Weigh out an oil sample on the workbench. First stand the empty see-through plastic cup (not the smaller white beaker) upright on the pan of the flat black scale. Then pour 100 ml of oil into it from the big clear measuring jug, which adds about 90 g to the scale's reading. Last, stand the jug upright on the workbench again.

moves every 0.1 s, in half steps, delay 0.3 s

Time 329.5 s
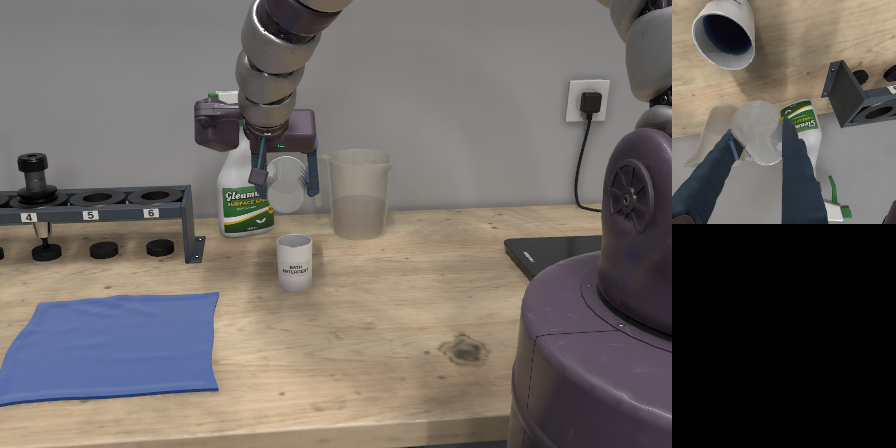C521 R479587533490575566401499486066e507488440

R606510467500498496500
R613516459499496497500
R616524451
R613528448499496497500
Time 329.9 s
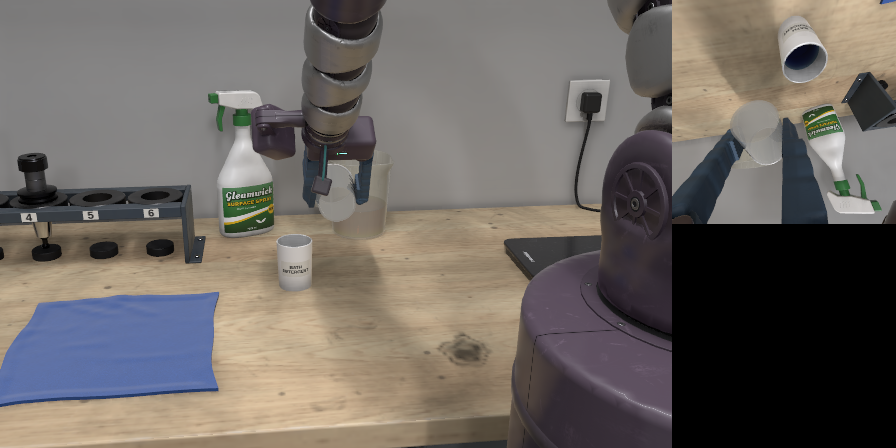C521 R497588527488575565401498484066e510483439

R610532445499496497500
R604538444498498499500
R587548453498498499500
R563550465498498499500
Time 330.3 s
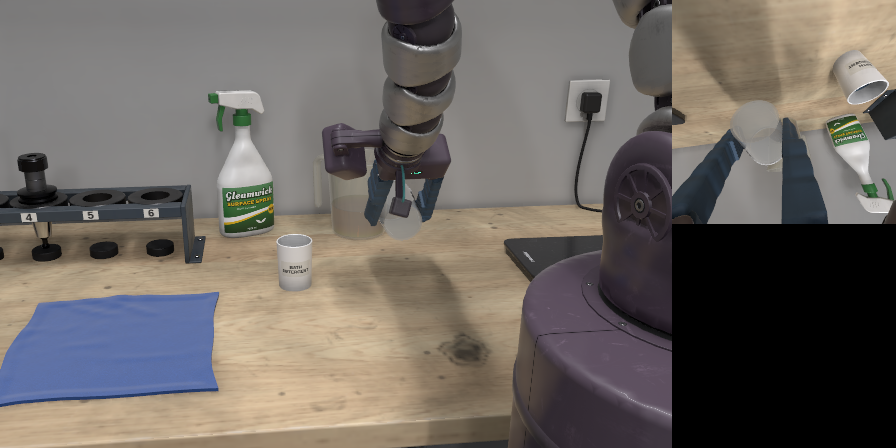C521 R525594516486575565402500480066e524484440

R539540477
R518526488
R505514493
hold
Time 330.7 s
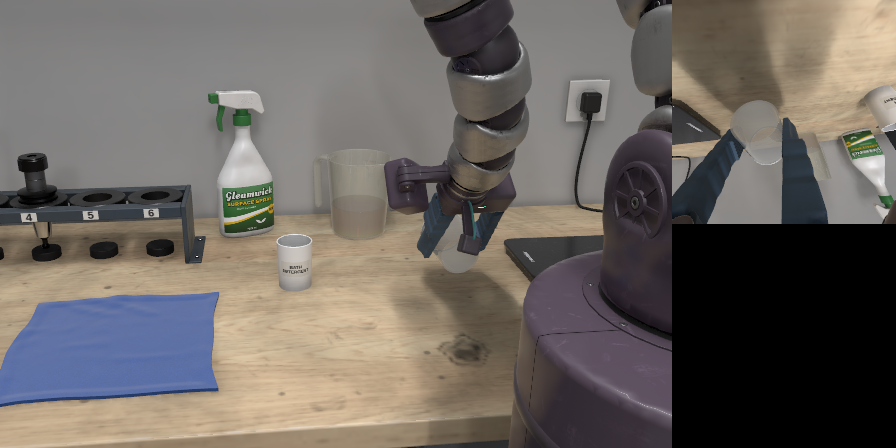C521 R541603508485575565402500478066e529492442

hold
hold
hold
hold
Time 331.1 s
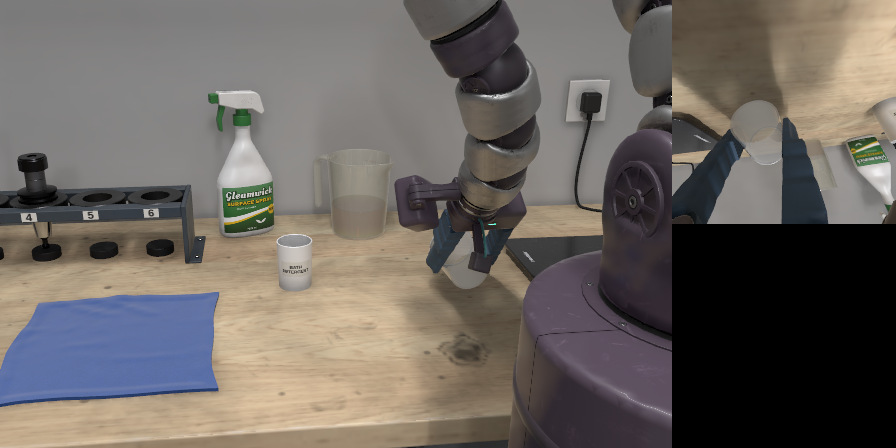C521 R543607507486575564402500478066e529497443

hold
R500498500
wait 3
R501504498
R501514498
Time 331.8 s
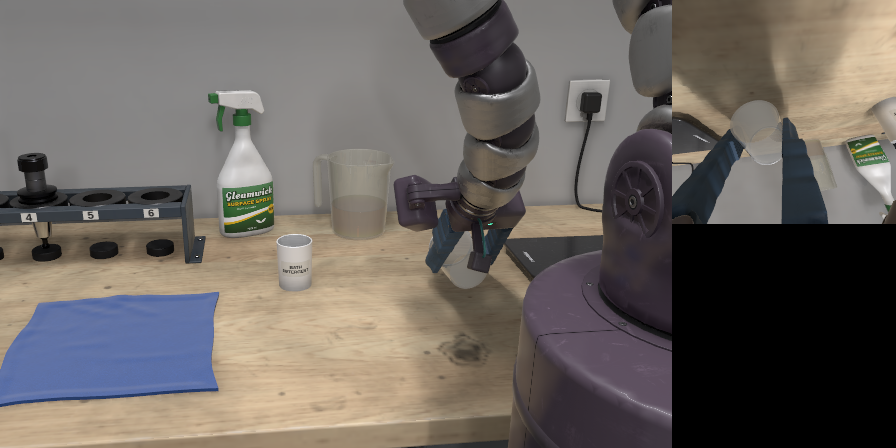C521 R543607507486575564402500478066e529497443

R501516498
R501514498
hold
R501500496500500500519
hold
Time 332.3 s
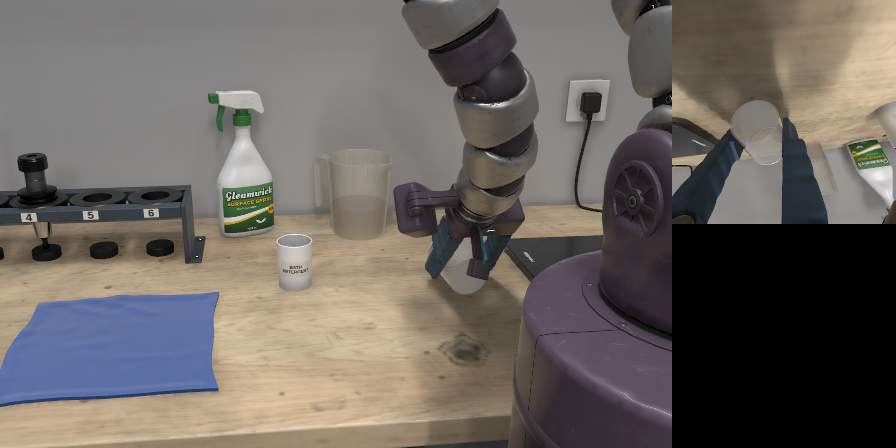C521 R543610507486575564402500478066e529500444

hold
hold
hold
R499496497494500498500
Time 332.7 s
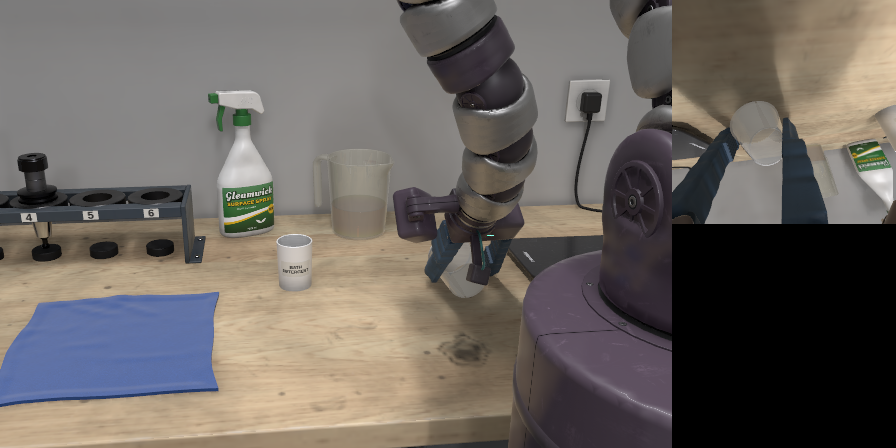C521 R543611507486575564402500478085e528501444

R497496497488500497500
R493496497478500496500
R493496495468502494500
R496492499471500493500
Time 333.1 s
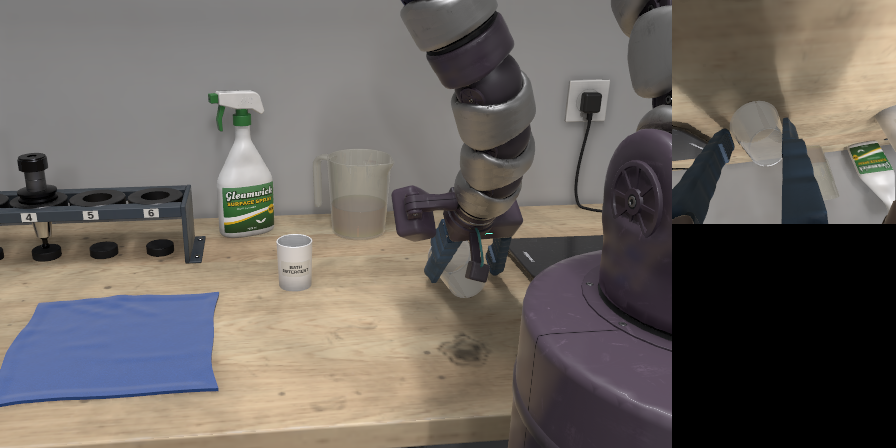C521 R542611507486577562402500478085e528500445

R503494499476500495500
R503496499478500496500
R503498497479500494500
R502496501481500494500
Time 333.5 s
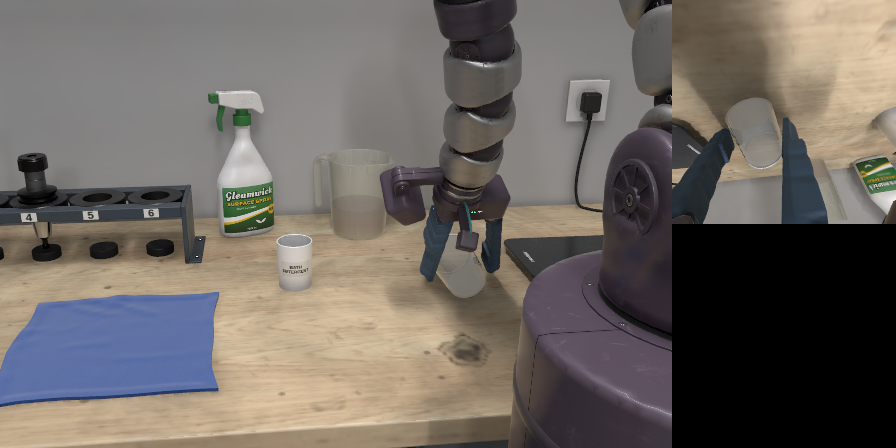C521 R541611506490589544402500479085e540485455

R502496501482500497500
R504498500483502495500
R505498498481502494500
R501500496481500494500
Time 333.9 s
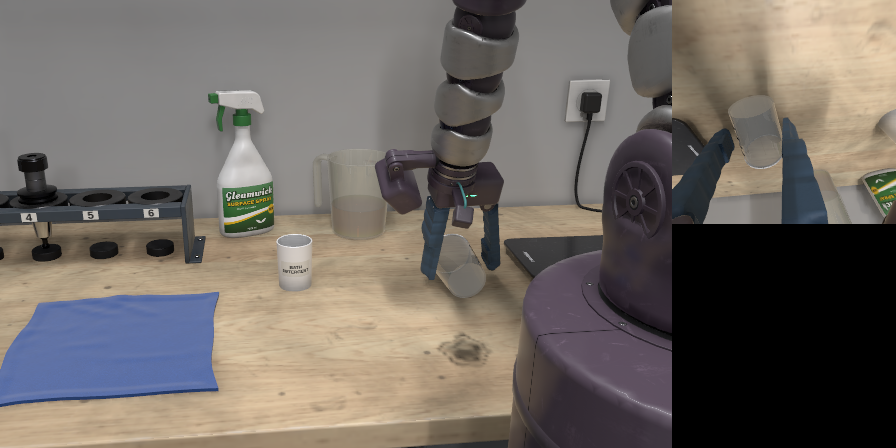C521 R541611506493595531402500479085e550481462

R503500497480500492500
R503500497476502490500
R502500494468504489500e445526530
R501498496467502487500
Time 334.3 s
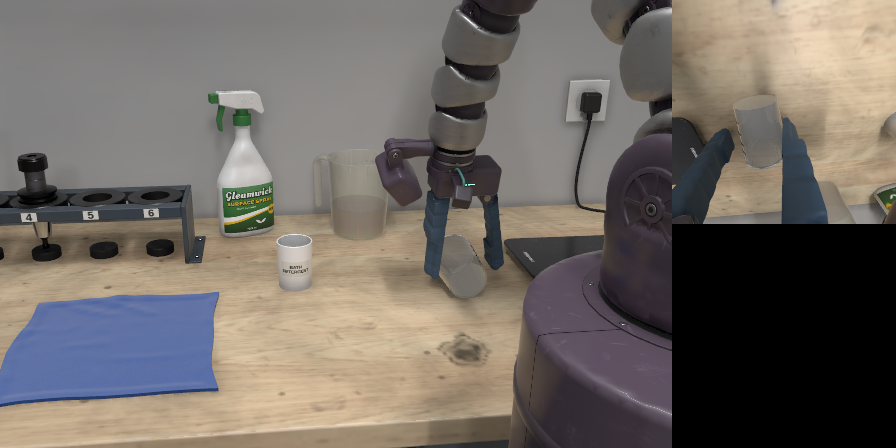C521 R542611506496599513402499480085e561484467

R494498498468500489500e427542542
R493496497468500489500
R491498496468500489500e440564547
R489500496471500491500e457566548
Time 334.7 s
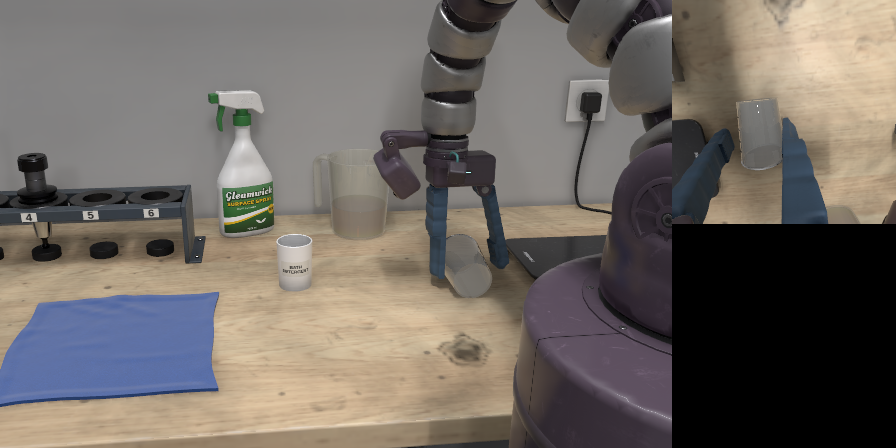C521 R544612505501599487402498482085e552492475

R491500496472500493500
R491500496478498496500
R490502494484498498500
R490502494490498498500e501538520
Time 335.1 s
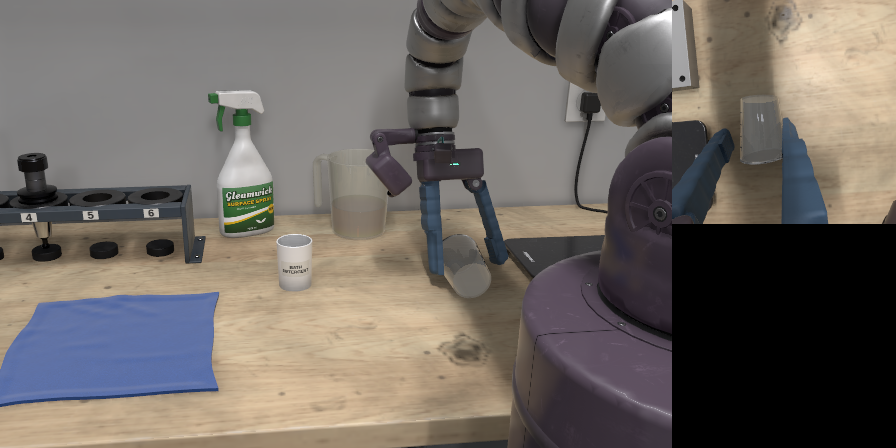C521 R543611505506594467401500483085e545501482

hold
hold
R494498500
R498498499499500502500
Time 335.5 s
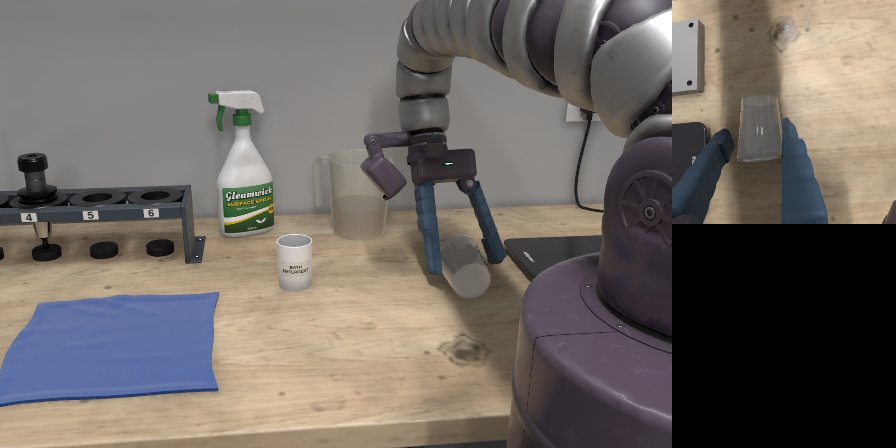C521 R543611504509590457402501482085e543513488

R498498499
R499500497499502502494
R504500495499506502500
R510500496500508500500
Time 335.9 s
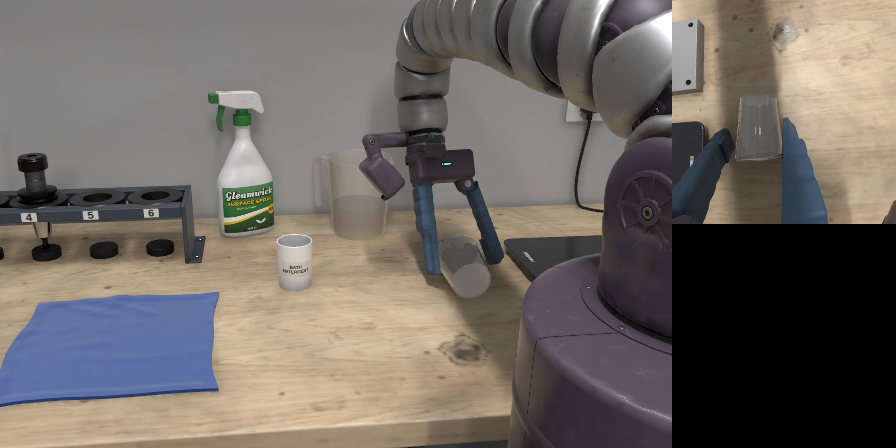C521 R542611504508590457402500482085e543513488

R510498497502506501500
hold
hold
R498496499500500500485
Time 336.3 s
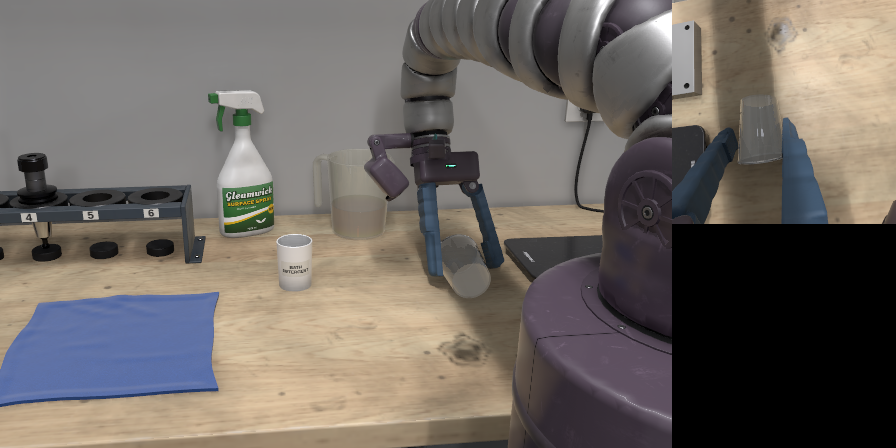C521 R543612504505590456401499487079e546513488

hold
hold
hold
hold
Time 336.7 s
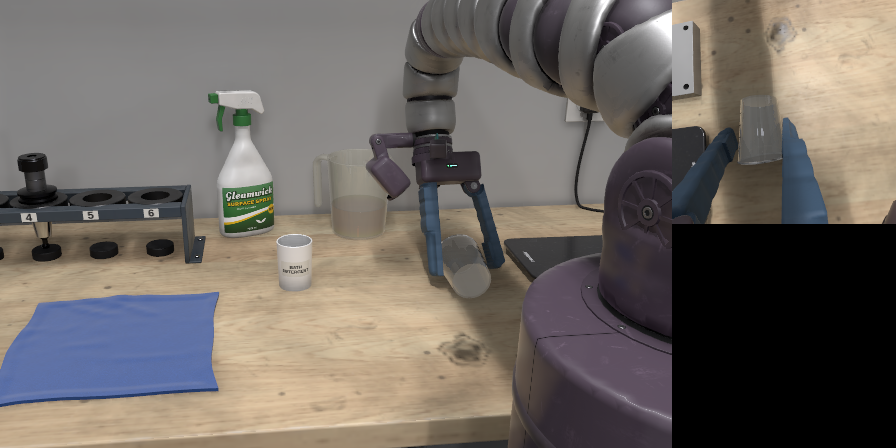C521 R543612504505590456401499487070e546513488

R503498499500500500493
R503498499500500500504
hold
hold
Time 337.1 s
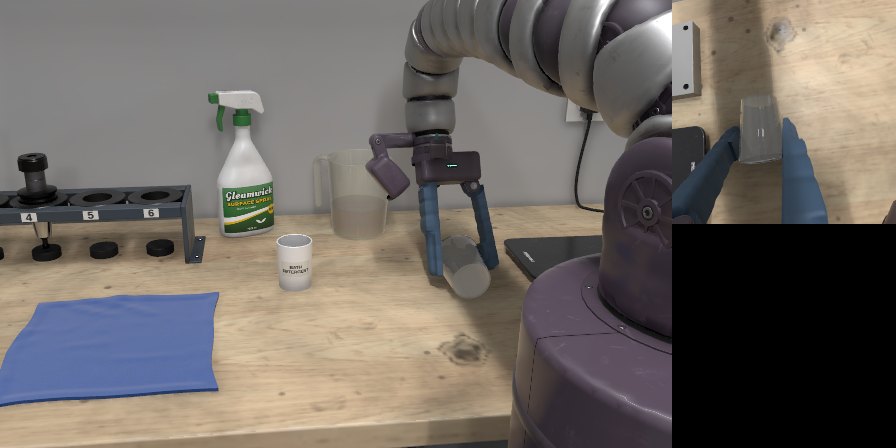C521 R543612504505590456401499487069e546513488

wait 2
R502490501506500500500
R504480501512500503500
R504466500518500503500
R506458502525500503500
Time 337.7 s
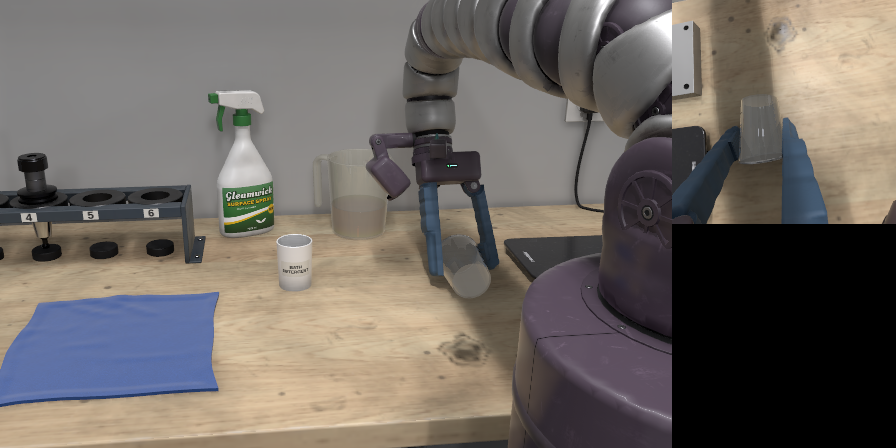C521 R543612504505590457401500487069e546513488

R509454504526500504500
R519456507528502505500
R525456514533504504500
R539460522536506506500
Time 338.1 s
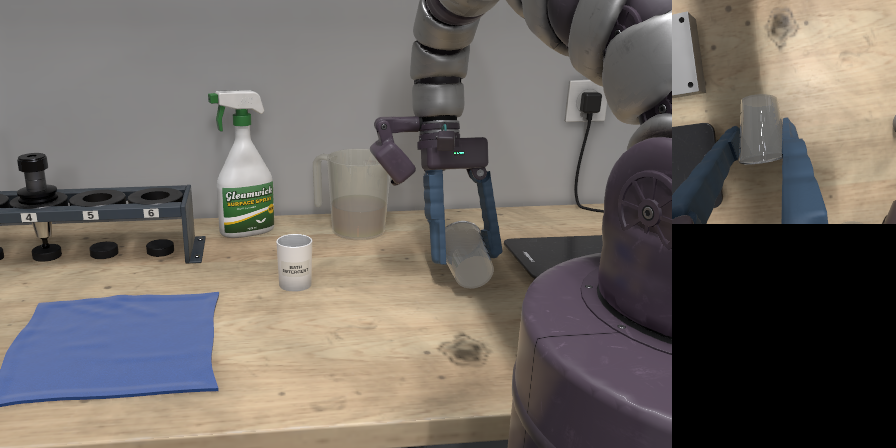C521 R545604505503597475401500487069e550491481

R557466531541508505500
R571472539545508507500
R570474536547508506500
R569476538550510505500
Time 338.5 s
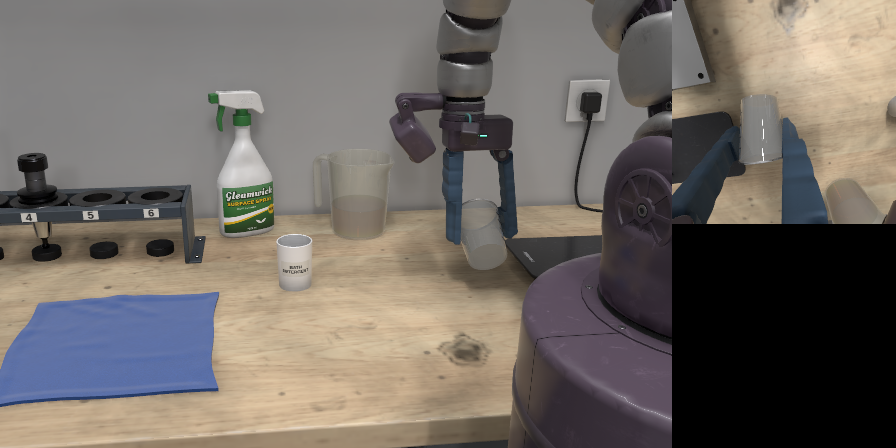C521 R554597510500600503400500491069e563474469

R565482532550510505500
R559484530548508504500
R559488525549508502500e481530477
R557492525549508502500e462556487
